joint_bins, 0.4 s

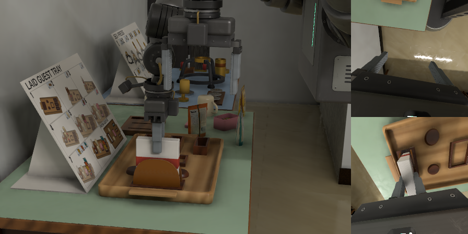R joints 100 -12 -115 85 -64 12 10, 468 64 120, 0 0 -100, -4 -100 0, 23. L joints 143 50 -122 140 -72 29 -104, 360 321 324, 0 0 -100, -99 15 0, 110. Torso joints 741. Base. Camera 306 1332 546, 9 -96 -27, -99 -10 2

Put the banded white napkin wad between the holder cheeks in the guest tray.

128 128 128 128 128 129 126 87 128 128 128 128 128 128 128 255 128 128 128 128
